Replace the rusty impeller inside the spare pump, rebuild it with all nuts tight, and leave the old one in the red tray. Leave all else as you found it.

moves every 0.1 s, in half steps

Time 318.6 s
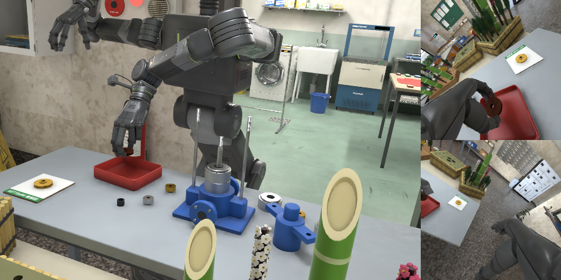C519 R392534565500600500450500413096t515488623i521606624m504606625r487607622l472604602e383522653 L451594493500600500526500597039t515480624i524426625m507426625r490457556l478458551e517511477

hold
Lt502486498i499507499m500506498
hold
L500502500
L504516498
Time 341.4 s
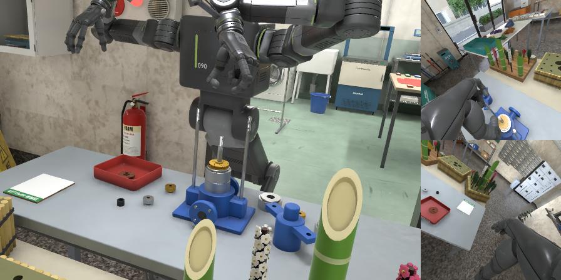C519 R408534559500600500451500413096t515488623i521606624m504606625r487607622l472604602e397522646 L513540448476595480437500577029t516484607i516422608m506457574r490459566l478461559e587494473

hold
Lt500502504i500497505m500500504
Lt503509512i501488514m499495522
Lt500519516i504479516m499476542
Lt498524512i505478510m500445545
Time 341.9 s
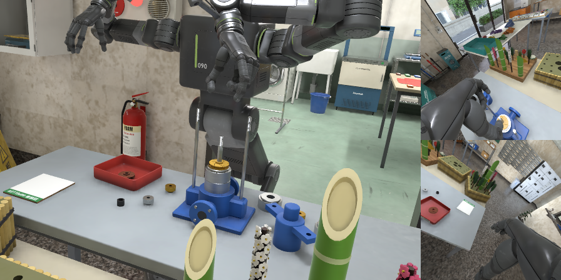C519 R408534559500600500451500413096t515488623i521606624m504606625r487607622l472604602e397522646 L514540448476595480437500577056t518497621i518404623m505446607r490459566l478461559e587494473

Lt499519505i505489504m501446529
Lt499511500i504495500m501459509
Lt499504499i503498500m501482500
hold
Lt499501500
hold
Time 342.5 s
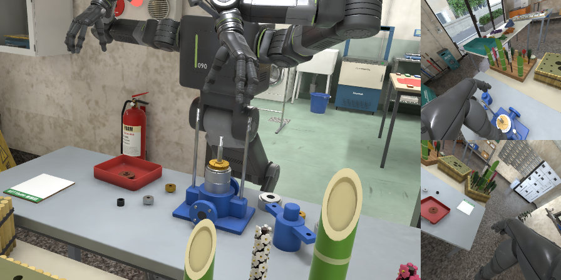C519 R408534559500600500451500413096t515488623i521606624m504606625r487607622l472604602e397522646 L514540448476595480437500577096t515512623i524394624m506394625r490459566l478461559e587494473

hold
L497498499t500496501m500501500
L483500501501502497500t500489502i500505501m500506500
L461500502503504497500t500489501i500511501m500512500
L432500504504510494500t500487501i500513501m500512500
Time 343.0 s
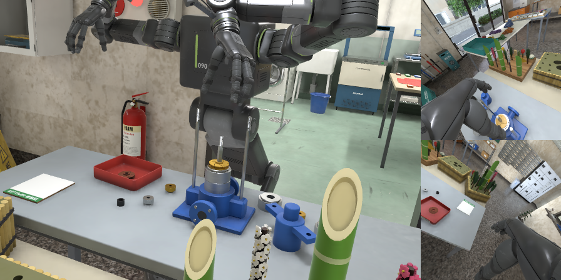C519 R408534559500600500451500413096t515488623i521606624m504606625r487607622l472604602e397522646 L510540448477596481437500578088t515504625i523400626m506400625r490459566l478461559e583494472

L407500506506514493500t500490500i500511500m500512500e409466497
L390500507506516493500t500489500i500511500m500512500e392462502
L385498507505514491500t500489500i500511500m500512500e389470506
L386502509507516490500t500488500i500511500m500512500
L388508508507516490500t500490500i500511500m500512500
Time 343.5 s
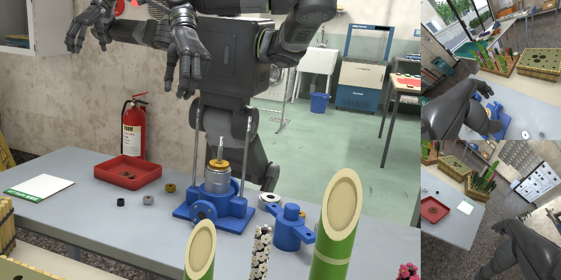C519 R408534559500600500451500413096t515488623i521606624m504606625r487607622l472604602e397522646 L485541450483598489447500585054t515487625i523418626m506419625r490459566l478461559e558488472

L391522507507518490500t500491500i500512500m500512500
L398538506506520489500t500491500i500507500m500505500
L412562504506522489500t500497500i500506500m500505500e408530515
L427582504505522487500t500496500i500503500m500503500e425548509
L452598501503520488500t500498499i500503499
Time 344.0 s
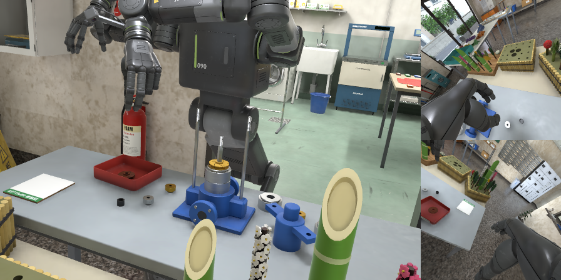C519 R408534559500600500451500413096t515488623i521606624m504606625r487607622l472604602e397522646 L461552452492600497462500593032t515477625i523430626m506430625r490459566l478461559e534495475

L472608501504518489500t501491498i500506499m500505499r500500498l501500499
L489612500502518490500t500499500i500501500m500501500r500501500l501500500
L497614499503516492500
L500612500e481560497
L502612499t500501500m500499500e483556501
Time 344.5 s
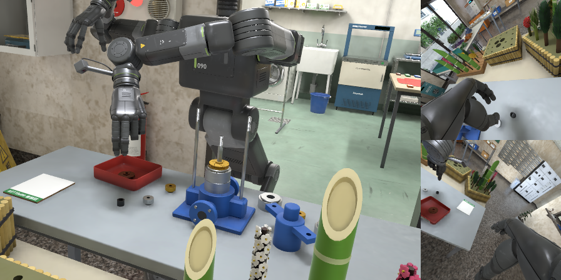C519 R408534558500600500451500413096t515488623i521606624m504606625r487607622l472604602e397522646 L457580452500600500475500597027t515474625i523433625m506432625r490460566l479461559e527511474

L503608501500500500500i500499500
L503600501
L503578501
L502554499
L502524499
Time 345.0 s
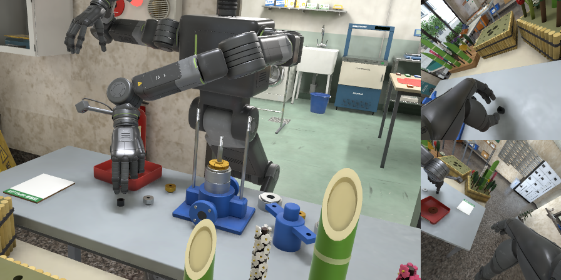C519 R408534559500600500451500413096t515488623i521606624m504606625r487607622l472604602e397521646 L457602452500600500475500597028t515474624i523432625m506432625r490460566l479461559e524524475

hold
L503498501
hold
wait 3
L503496501
hold
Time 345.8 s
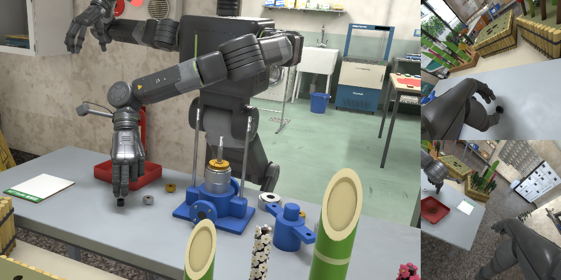C519 R408534559500600500451500413096t515488623i521606624m504606625r487607622l472604602e397521646 L457603453500600500475500597028t515474624i523432625m506432625r490460566l479461559e524524475

hold
hold
L504510500
L504524500
L504532500
L502530499e492512506
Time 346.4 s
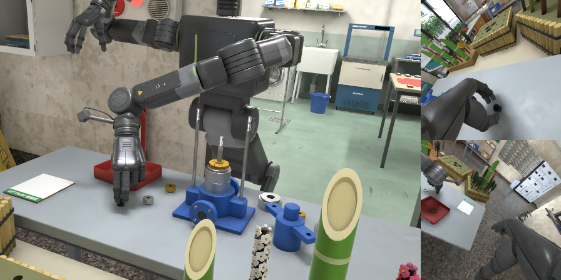C519 R408534559500600500451500413096t515488623i521606624m504606625r487607622l472604602e397521646 L457608453500600500475500597028t515474624i523432625m506432625r490460566l479461559e524527475

L502524499
L500518500
L503510501
hold
hold
L502498499
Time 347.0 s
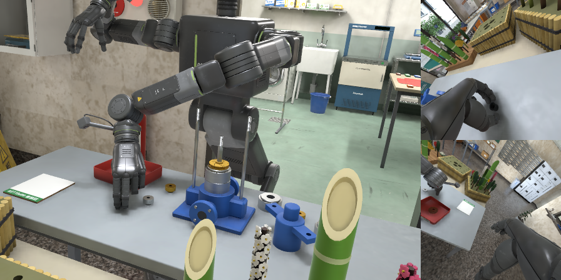C519 R408534559500600500451500413096t515488623i521606624m504606625r487607622l472604602e397522646 L457611453500600500475500597027t515474624i523432625m506432625r490460566l479461559e523529476

hold
Lt500495500i500505500m500505500
hold
Li500505500m500505500
Lt500496500i500506500m500505500
Lt500496500i500505500m500505500
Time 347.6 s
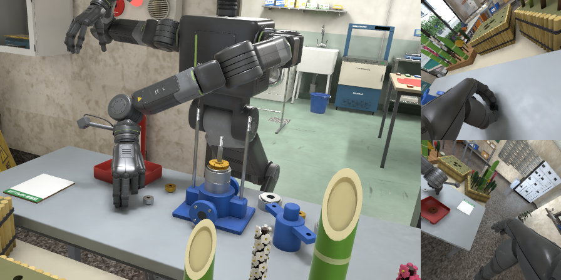C519 R408534559500600500451500413096t515488623i521606624m504606625r487607622l472604602e397522646 L457611453500600500475500597017t515469624i524437626m506438625r490460566l479461559e523529476

Lt500496500i500506500m500505500
Lt500498500i500506500m500505500
Li500502499m500501499
Lt501492498i499503499m500502499r500499499
Lt501486496i499504498m500504498r500500497l500500497
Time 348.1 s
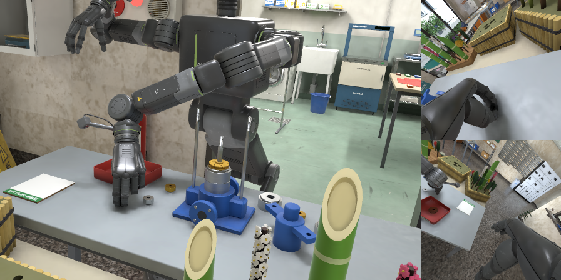C519 R408534559500600500451500413096t515488623i521606624m504606625r487607622l472604602e397522646 L457611453500600500475500597011t515468625i524441626m506441625r490460566l479461559e523528476

Lt502484495i499506498m500506498
Li499507497m499506497r500500497
Li498509497m499508496r500500497l501500498
Lr500500497l501499498
L502494499m500507497r500500497l501499498
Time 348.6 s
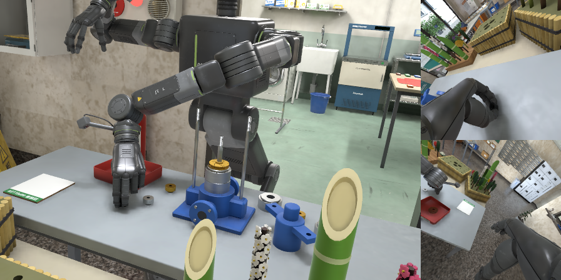C519 R408534559500600500451500413096t515488623i521606624m504606625r487607622l472604602e397522646 L457611453500600500475500597009t515466624i524441626m506442625r490460561l479460555e523529476

L502486499t501486495r500500497l500500498
L502478499
L503472501r500499497l500500498
L503456501
L502432499
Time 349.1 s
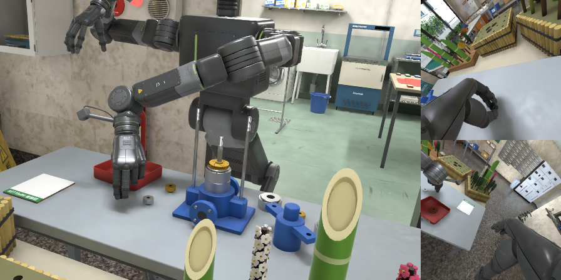C519 R408534559500600500451500413096t515488623i521606624m504606625r487607622l472604602e397522646 L457606453500600500475500597009t515466624i524442626m506442625r491459557l479460552e524525475

L502408499r499499499l500499499e510444493
L503396501e511438495
L501386502e513432499
L501384502r500498499l500499499e512436501
L502384499500496500500e507438506
